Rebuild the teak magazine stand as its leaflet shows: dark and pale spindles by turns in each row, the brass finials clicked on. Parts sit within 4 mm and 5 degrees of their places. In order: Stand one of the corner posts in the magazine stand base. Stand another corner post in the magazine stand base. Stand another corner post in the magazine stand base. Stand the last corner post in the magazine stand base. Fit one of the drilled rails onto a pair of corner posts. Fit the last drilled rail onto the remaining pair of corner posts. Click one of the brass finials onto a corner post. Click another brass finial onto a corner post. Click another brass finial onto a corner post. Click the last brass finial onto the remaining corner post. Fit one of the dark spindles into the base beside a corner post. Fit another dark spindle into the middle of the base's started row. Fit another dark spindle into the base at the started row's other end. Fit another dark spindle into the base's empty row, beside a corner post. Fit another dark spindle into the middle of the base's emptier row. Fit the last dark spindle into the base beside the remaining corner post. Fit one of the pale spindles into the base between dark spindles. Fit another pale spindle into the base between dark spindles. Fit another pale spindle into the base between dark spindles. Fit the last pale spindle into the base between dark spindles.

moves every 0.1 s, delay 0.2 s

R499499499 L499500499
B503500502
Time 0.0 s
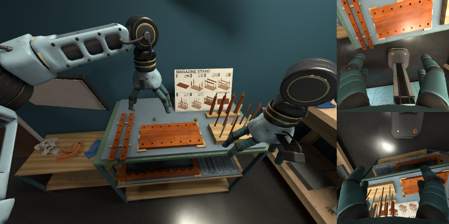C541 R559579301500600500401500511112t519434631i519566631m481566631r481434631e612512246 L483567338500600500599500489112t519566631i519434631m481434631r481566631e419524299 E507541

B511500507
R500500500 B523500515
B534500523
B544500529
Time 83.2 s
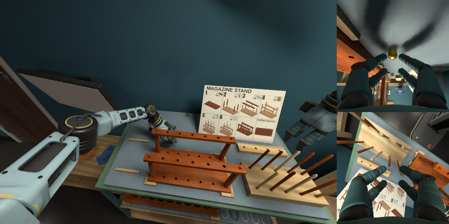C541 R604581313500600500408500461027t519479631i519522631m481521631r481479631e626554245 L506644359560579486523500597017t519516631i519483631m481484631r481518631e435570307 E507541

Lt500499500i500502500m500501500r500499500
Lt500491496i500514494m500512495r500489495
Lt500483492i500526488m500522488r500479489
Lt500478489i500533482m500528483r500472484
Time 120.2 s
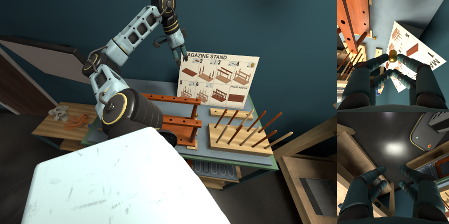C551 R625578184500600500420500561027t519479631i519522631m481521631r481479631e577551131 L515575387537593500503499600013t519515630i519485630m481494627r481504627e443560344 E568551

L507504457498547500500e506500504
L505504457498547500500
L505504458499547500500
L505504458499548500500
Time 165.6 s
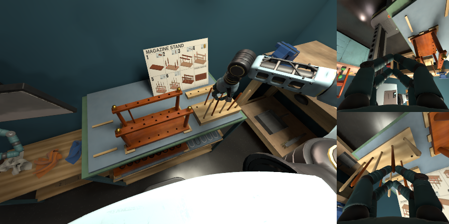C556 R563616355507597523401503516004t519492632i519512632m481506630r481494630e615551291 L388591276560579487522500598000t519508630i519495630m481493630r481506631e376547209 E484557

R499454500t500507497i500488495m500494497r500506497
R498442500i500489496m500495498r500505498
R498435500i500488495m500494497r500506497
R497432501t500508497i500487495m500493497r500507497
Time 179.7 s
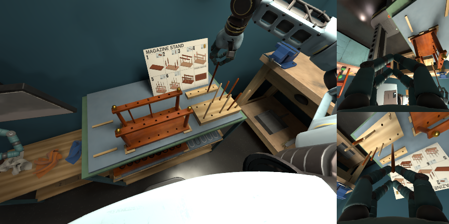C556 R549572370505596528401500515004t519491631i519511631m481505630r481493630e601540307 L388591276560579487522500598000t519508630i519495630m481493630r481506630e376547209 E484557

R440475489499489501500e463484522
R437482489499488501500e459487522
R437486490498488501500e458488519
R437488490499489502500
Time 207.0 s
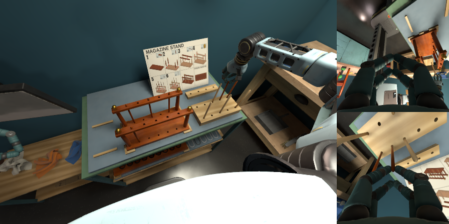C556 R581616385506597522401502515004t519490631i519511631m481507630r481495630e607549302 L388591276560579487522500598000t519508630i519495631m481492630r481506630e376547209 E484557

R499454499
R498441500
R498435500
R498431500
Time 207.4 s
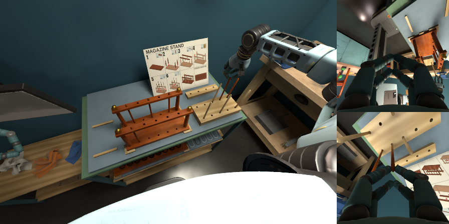C556 R581607385505597523401502515004t519490631i519511631m481507630r481495630e607547301 L388591276560579487522500598000t519508630i519495631m481492630r481506630e376547209 E484557

R497431500e491479507
R493431497
R487433493
R477439486500498499500
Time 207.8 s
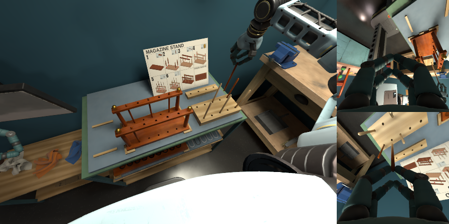C556 R580581385505597523401502515004t519490631i519511631m481507630r481495630e605540303 L388591276560579487522500598000t519508630i519495631m481492630r481506630e376547209 E484557

R467448479500496500500
R456463472500491500500
R448476467500488500500
R444488464499484500500e496493502
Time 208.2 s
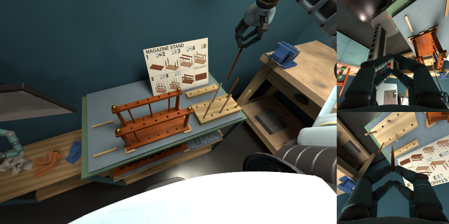C556 R572561380505597523401502512004t519490631i519511631m481507630r481495630e603534304 L388591276560579487522500598000t519508630i519495631m481492630r481506630e376547209 E484557

R442496463499482501500e495494503
R442501463499480501500e494494504
R442502462499479502500
R442502462499478502500
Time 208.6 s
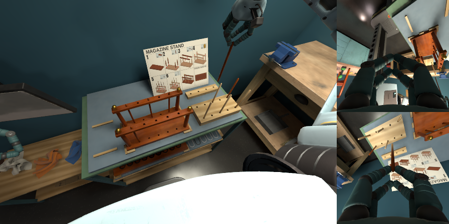C556 R552557368501597524400502494004t519490631i519511631m481507630r481495630e602533305 L388591276560579486522500598000t519508630i519495631m481492630r481506630e376547209 E484557

R442502462499477502500 Li500503499
R442503462499476502500
R442503462499476502500 Li500503498
R443503461499476501500e477491514
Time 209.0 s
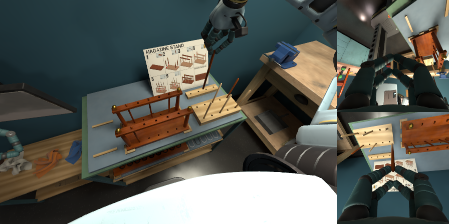C556 R535558357495597523404502472004t519490631i519511631m481507630r481495630e599532307 L388591276560579487522500598000t519508630i519495631m481492630r481506630e376547209 E484557

R443502461499477502500
R443502461499478502500
R443502461499479502500
R443503461499481501500e461491516
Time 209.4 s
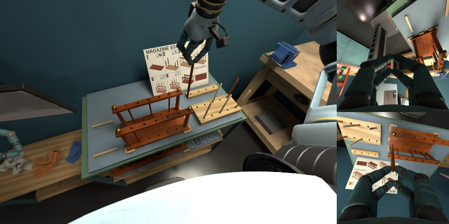C556 R513558342487597520417501444004t519490631i519511631m481507630r481495630e589528313 L388591276560579487522500598000t519508630i519495630m481492630r481506630e376547209 E484557

R444503462499483501500e458490514
R449505465499486501500e460491511
R458508470499489502500
R472512479
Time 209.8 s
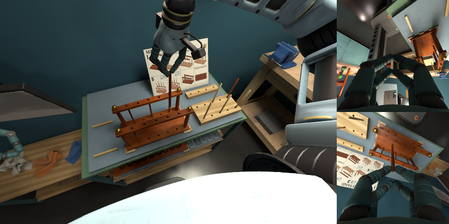C556 R496559331483597517430500429004t519490631i519511631m481507630r481495630e579526317 L388591276560579487522500598000t519508630i519495630m481492630r481506630e376547209 E484557

R485515487
R494513494499499501500
R499509497
hold
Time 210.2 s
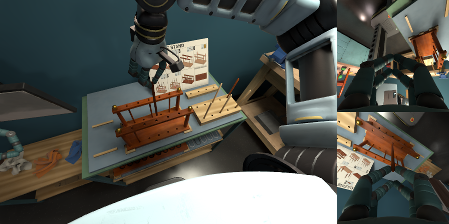C556 R484563323481597514437499422004t519490631i519511631m481507630r481495630e570525319 L389591276560579487522500598000t519508630i519495630m481492630r481506630e376547209 E484557

hold
R501500499
hold
hold
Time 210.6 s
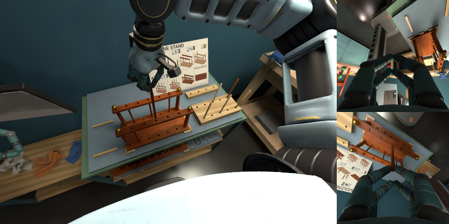C556 R483565322481597513437498422004t519490631i519511631m481507630r481495630e569526319 L388591276560579487522500598000t519508630i519495630m481492630r481506630e376547209 E484557

hold
hold
R502500499
hold
R503500499
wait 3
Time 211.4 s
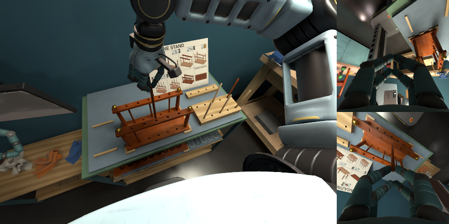C556 R483565322480597513437498422004t519490631i519511631m481507630r481495630e569526319 L388591276560579487522500598000t519508630i519495630m481492630r481506630e376547209 E484557

R501504500 Lm500504499
R501509501
R501513500
R501514500
R502514500
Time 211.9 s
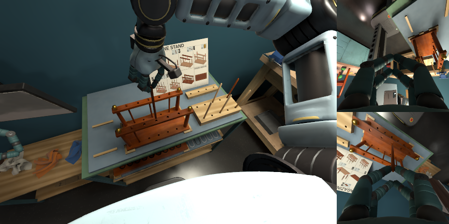C556 R483567322480597514437498422004t519490631i519511631m481507630r481495630e569527320 L388591276560579487522500598000t519508630i519495630m481492630r481506630e376547209 E484557

R502514499
R502520498
R501527498501500500500e501508502
R501536499e501512503
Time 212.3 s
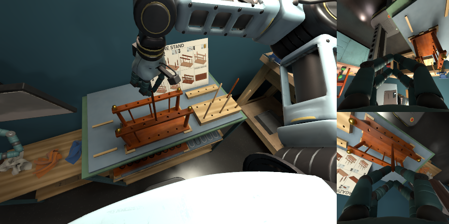C556 R483572322481597513437498422004t519490631i519511631m481507630r481495630e570529320 L388591276560579487522500598000t519508630i519495630m481493630r481506630e376547209 E484557

R501542499e501516504
R502549499e501521505
R502553499e500523505
R502551499e500522504
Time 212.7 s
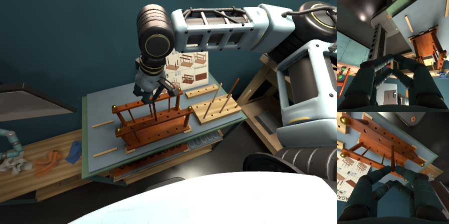C556 R483583322481597514437499422004t519490631i519511631m481507630r481495630e570533321 L388591276560579487522500598000t519508630i519495630m481493630r481506630e376547209 E484557

R502545499e498519503
R502534498e498514502
R501523498
R501514499 Lr500497499
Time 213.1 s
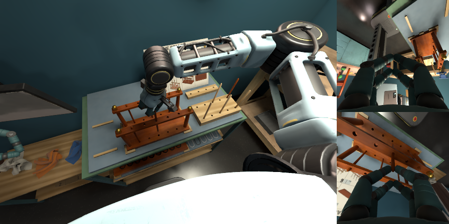C556 R483601322481597514437499422004t519490631i519511631m481507630r481495630e570540323 L388591276560579487522500598000t519508630i519495630m481493630r481506630e376547209 E484557

R502508500
R502503500
Lr500497498
hold
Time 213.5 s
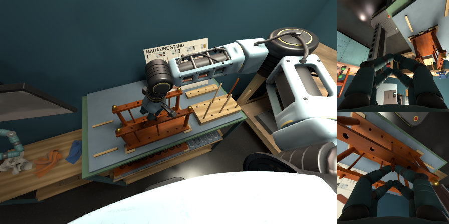C556 R483608322481597514437499422004t519490631i519511631m481507630r481495630e569543323 L388591276560579487522500598000t519508630i519495630m481493630r481506631e376547209 E484557

hold
R501503499
R501506499
R501509498
R501510498
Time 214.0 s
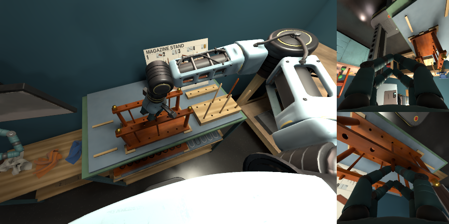C556 R483609322481597514437499422004t519490631i519511631m481507630r481495630e569544323 L388591276560579487522500598000t519508630i519495630m481493630r481506630e376547209 E484557

R501510499
R501509500
R502507499
R502505499
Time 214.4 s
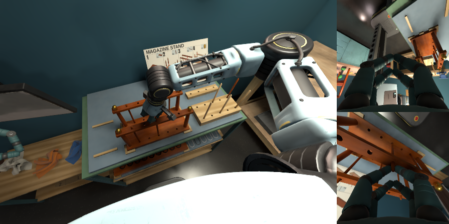C556 R483612322481597514437499422004t519490631i519511631m481507630r481495630e569546323 L388591276560579487522500598000t519508630i519495630m481493630r481506630e376547209 E484557

hold
Rt500506497i500492497m500494497r500506497
Rt500502499i500497499m500498499r500502499
Rt500499500i500501500m500501500r500499500 Li500504499
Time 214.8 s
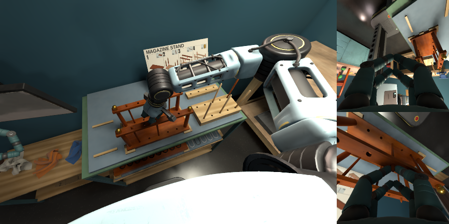C556 R483614322481597514437499422004t519490631i519511631m481507630r481495630e569546323 L388591276560579487522500598000t519508630i519495630m481493630r481506630e376547209 E484557

Rt500497500i500503500m500503500r500497500
Rt500495500i500505500m500505500r500495500
Rt500493500i500507499m500508500r500491500
Rt500495500i500504500r500491501
Rm500505501
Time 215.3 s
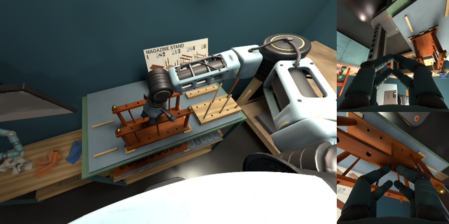C556 R483614322481597514437499422014t519485631i519516631m481512630r481490630e569546323 L388591276560579487522500598000t519508630i519495631m481493630r481506630e376547209 E484557

hold
hold
R501491499i500499500m500501500
R502482500
R508471504500501500500
